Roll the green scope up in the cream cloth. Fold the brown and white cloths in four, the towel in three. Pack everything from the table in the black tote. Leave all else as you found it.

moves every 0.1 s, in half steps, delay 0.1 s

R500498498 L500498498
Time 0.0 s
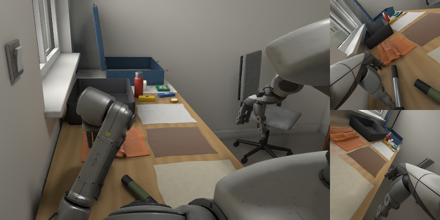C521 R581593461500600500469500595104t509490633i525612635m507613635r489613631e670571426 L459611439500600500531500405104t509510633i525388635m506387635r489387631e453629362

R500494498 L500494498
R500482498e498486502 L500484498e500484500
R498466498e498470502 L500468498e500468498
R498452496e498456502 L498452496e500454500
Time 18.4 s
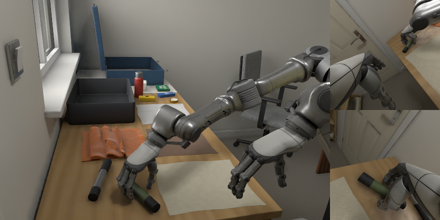C521 R492632423497600498423497436056t513515634i525587635m506587635r489587631e582574494 L563594386500600500597500525104t509510633i525388635m506387635r489387631e640611375

Rt500502500i500498500m500498500r500498500
Rt501505500i500495500m500495500r500495500
Ri500495500m500495500r500495500
Rt501504500i500495500m500495500r500495500
Rt501504500i500495500m500495500r500495500
Rt501504500i500495500m500495500r500495500
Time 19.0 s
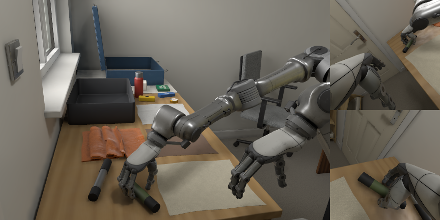C521 R492632423497600498423497436046t513520634i525581636m506581635r489582631e582574494 L563594386500600500597500525104t509510633i525388635m506387635r489387631e640611375

Rt501504500i500495500m500495500r500495500
Rt501504500i500495500m500495500r500495500
Rt501504500i500495500m500495500r500495500
Rt501504500i500495500m500495500r500495500
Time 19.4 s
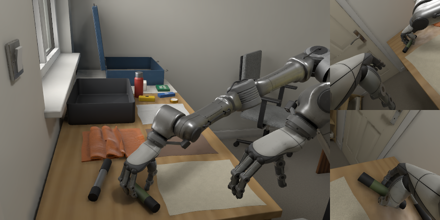C521 R492632423497600498423497436034t514524634i525574636m506575635r489575631e582574494 L563594386500600500597500525104t509510633i525388635m506387635r489387631e640611375

Rt501504500i500494500m500495500r500495500
Rt501504500i500494500m500495500r500495500
Rt500505499i500497499m500499499r500495500
Rt501514497i499494498m500498499
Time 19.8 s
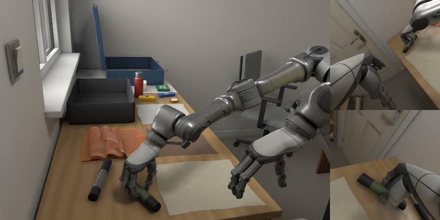C521 R492632423497600498423497436026t515527634i525569636m506569636r489569631e582574494 L563594386500600500597500525104t509510633i525388635m506387635r489387631e640611375

Rt502522494i499491497m500496498r500497499
Rt502522493i499490496m500495498r500496499
Rt502523493i499487496m500493498
Rt502522494
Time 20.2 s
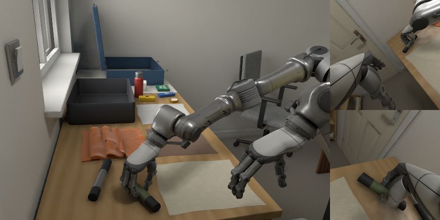C521 R492632423497600498423497436024t515529634i525569635m506569635r489568632e582574494 L563594386500600500597500525104t509510633i525388635m506387635r489387631e640611375

Rt502522494r500495498
Rt502522493
Rt502523493
Rt502523493r500497499
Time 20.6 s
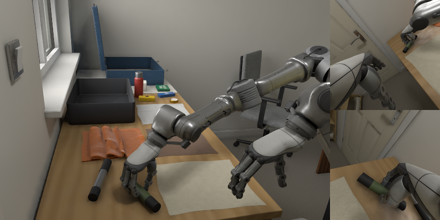C521 R492632423497600498423497436024t515529634i525568635m507569635r489567631e582574494 L563594386500600500597500525104t509510633i525388635m506387635r489387631e640611375

Rt502523493
R507488507t502522493 L506498505500506500500
R513476507t502523493 L514498505500514500500e514498481
R521462510t502523493 L521498508500522500500e526494464
R529452513t502522493 L527498511500528502500e533490453
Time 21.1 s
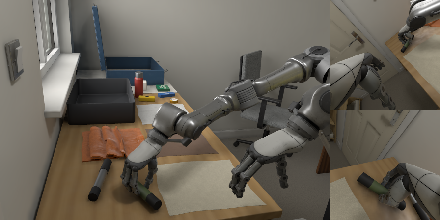C521 R493629423497600498423497437024t515529634i525568635m507569636r489567631e581575497 L565594386500600500598500519104t509510633i525388635m506387635r489387631e641611374

R539454516t502522493 L529500513500532502500e537488449
R550464519498502498500t502522493 L531504513500534500500e541486448
R556476522498506498500t502522493 L529504513500534500500e541480450
R558480524500510498500t502522493 L529504513500536500500e541478450
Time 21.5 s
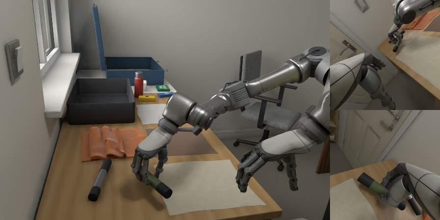C521 R501621427497600498422496438024t515529634i525568635m507569636r489567631e578581511 L570595388500600499600500496104t509510633i525388635m506387635r489387631e648609364

R560482522500512498500t502522493 L529504513502536500500e539476452
R560486522500512498500t502522493 L529504513502536500500e539472452
R560488522500512498500t502522493e505524533 L527504513502534500500e539470456
R558490522500514498500t502522493e507522529 L525504513502534500500e531476467
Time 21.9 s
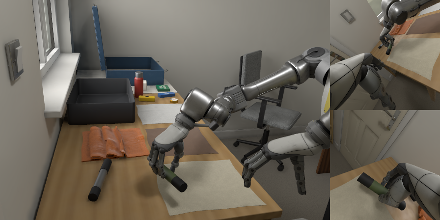C521 R513618431497600498417496444024t515529634i525568635m507569636r489567631e579588521 L576596391500600499596500471104t509510633i525388635m506387635r489387631e657604353

R560492522500514498500t502522493e510524523 L525506513502536500500
R560494522500514498500t502522493e510524519 L525506513500536500500
R560496522500514498500t502522493 L523506512500534500500
R560498522500514498500t502522493 L523508514500534498500
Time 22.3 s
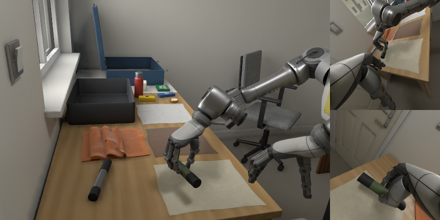C521 R525617435497600497412496453024t515529634i525568635m507569636r489567631e581594527 L581598393499600499585500448104t509510633i525388635m506387635r489387631e663601348

R560498522502512498500t502522494 L521510514500536498500
R560502520502514498500t502522494 L520510516500536500500
R560504520502514498500t502522493 L520510516500534500500
R560506520500514498500t502522493 L521512514500534500500
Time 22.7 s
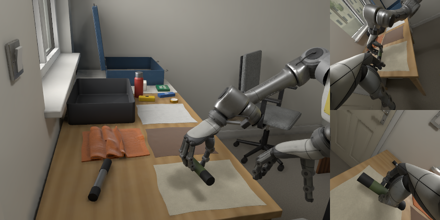C521 R537618440497600498407497462024t515529634i525568635m507569636r489567631e584599530 L585600396499600499569500428104t509510633i525388635m506387635r489387631e665600347

R558508520500514500500t502523493 L519512514500536500500
R558512520502514500500t502522493 L519514516500536500500
R558516520502514498500t502522493 L519514516500534498500e491506507
R556520520500512498500t502522493 L517514516500534498500
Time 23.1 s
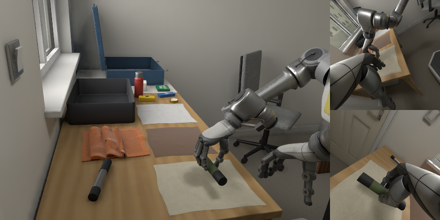C521 R549620444496600498404496472024t515529634i525568635m507569636r489567631e588606532 L589604398499600499549500413104t509510633i525388635m506387635r489387631e665600347

R547526517500508498500t502522493e519524508 L515512516500532500500
R531532511t502522494e515518510 L513512515500528500500
R516530506t502522494e511514507 L509508511500522500500
R510526503t502522493e510512505 L507506509500516500500
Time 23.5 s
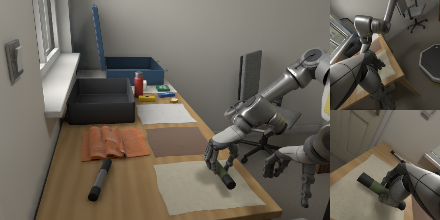C521 R557626447497600498403497476024t515529634i525568635m507569636r489567631e593612534 L591607401500600500529500404104t509510633i525388635m506387635r489387631e664601348

R506516503t502523493i498488496e506506503 L504502504500508500500
Rt502522493 L504500504
Rt502522493
Rt502522493
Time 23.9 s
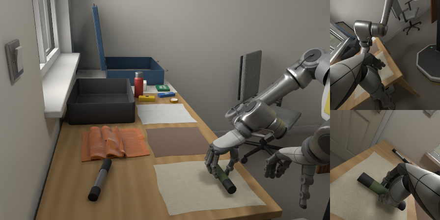C521 R558629447497600499403497476024t515529634i525568635m507569636r489567631e594614535 L592607402500600500524500403104t509510633i525388635m506387635r489387631e663601348

Rt502522494
Rt502522494
Rt502522493
Rt502522493 L502496504
Rt502522493
Rt502522493
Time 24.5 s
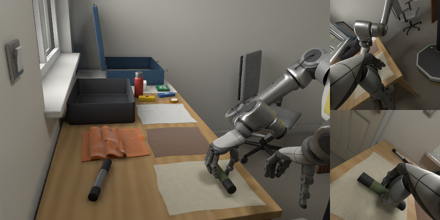C521 R557629447498600499403497476024t515529634i525568635m507569636r489567631e594614535 L592607402500600500524500403104t509510633i525388635m506387635r489387631e663601348

Rt502522493
Rt502522494
Rt502522494
R498498502t502522493
R496500500t502522493
R496502500500498502500t502522493
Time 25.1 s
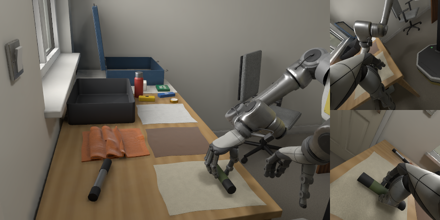C521 R557629447498600499403497476024t515529634i525568635m507569636r489567631e594613535 L592607402500600500524500403104t509510633i525388635m506387635r489387631e663601348

R498502500t502522493
R498502502t502522493m499493497
R498502502t502522494
R500504502t502522494
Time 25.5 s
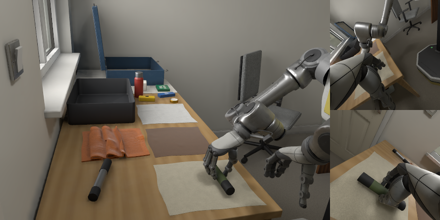C521 R556630446497600499403497475024t515529634i525568635m506569635r489567631e594613535 L592607402500600500524500403104t509510633i525388635m506387635r489387631e663601348

R502504502t502522493
R502504502502500500500t502522493
R502504502t502522493
R502504502t502522493
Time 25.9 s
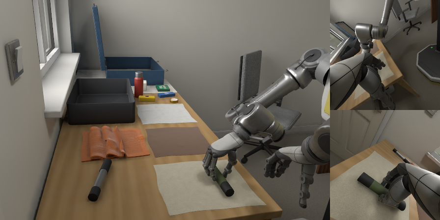C521 R556631446497600500403497475024t515529634i525568635m506569635r489567631e594614535 L592607402500600500524500403104t509510633i525388635m506387635r489387631e663601348

R502504502t502522493
R502504502t502522493
R500506502t502522493 L502498502
R502498502t501522493
Rt501522494
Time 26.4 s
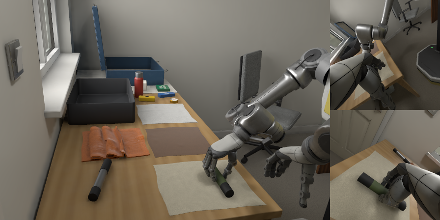C521 R556632446496600500403496475024t515529634i525568635m506568635r489567631e595614535 L592607402499600500524500403104t509510633i525388635m506387635r489387631e663601348

Rt501522494
Rt501522494
Rt501523494
Rt501523493
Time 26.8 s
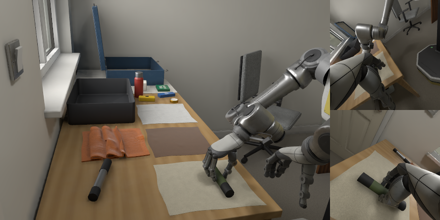C521 R556632446497600500403497475024t515528634i525568635m506568635r489567631e595614535 L592607402500600500524500403104t509510633i525388635m506387635r489387631e663601348

Rt501518495i499490497m500495498r500498499
Rt500507498i500496499m500498499r500499500
Rt500499500i500501500m500501500r500501500
hold
Ri500501500m500501500r500501500
Rt500499500i500501500m500501500r500501500
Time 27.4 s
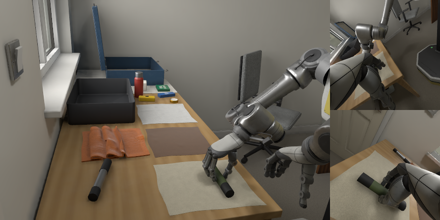C521 R556632446497600500403497475028t515526634i525570636m506570635r489568631e595614535 L592607402500600500524500403104t509510633i525388635m506387635r489387631e663601348

Rt500498500i500503500m500503500r500503500
Rt499494500i500507500m500507500r500508500
Rt499493500i500510500m500510500r500512500
Rt499493500i500510500m500510500r500512500
Rt499496500
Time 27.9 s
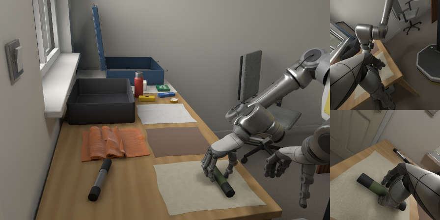C521 R556632446497600500403497475040t514521634i525577636m506577635r489577631e595614535 L592607402500600500524500403104t509510633i525388635m506387635r489387631e663601348

Rt500499500
hold
hold
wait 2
R502480504 L499498506
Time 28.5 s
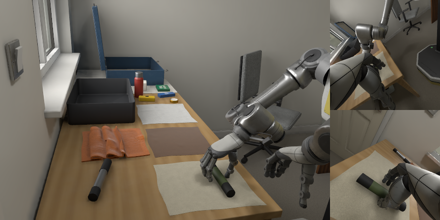C521 R556632446497600500403497475049t513518634i525584636m506583635r489584631e595614535 L592607402500600500524500403104t509510633i525388635m506387635r489387631e663601348

R502462504 L499500508
R503444506500498500500 L499500512
R507434511500496500500 L499502512
R514440521500484500500 L499500514
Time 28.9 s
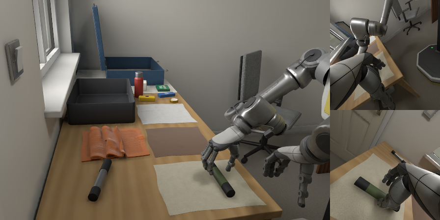C521 R556624447497600500403497475049t513518634i525584636m506583635r489584631e593612534 L591608403500600500524500403104t509510633i525388635m506387635r489387631e663601349

R517456530500472500500 L497502514
R520470536500466498500e488484555 L496502516
R518478536500464498500 L496502516
R519484534500464498500 L498502516
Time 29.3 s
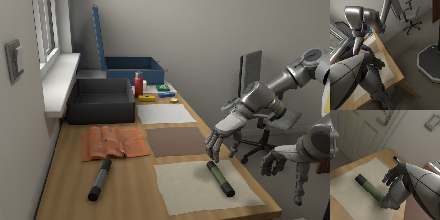C521 R560615453497600499410497456049t513518634i525584636m506583635r489584631e590609541 L590608406500600500524500403104t509510633i525388635m506387635r489387631e661602350

R517488532500464496500 L499502514
R517490532502464496500 L499502514
R515492532500464498500 L497502514
R515494530500466498500 L497502514
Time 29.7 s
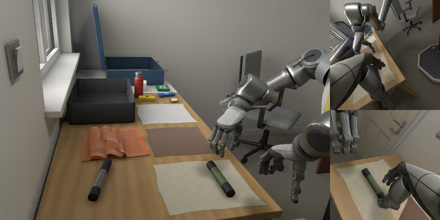C521 R563613459499600500424499435049t513518634i525584636m506583635r489584631e590606552 L590609409500600500524500403104t509510633i525388635m506387635r489387631e660603351

R515494530500466498500 L497500514
R515496530500464500500 L497500514
R511498529500464500500 L498502516
R511498529500464498500 L498502516
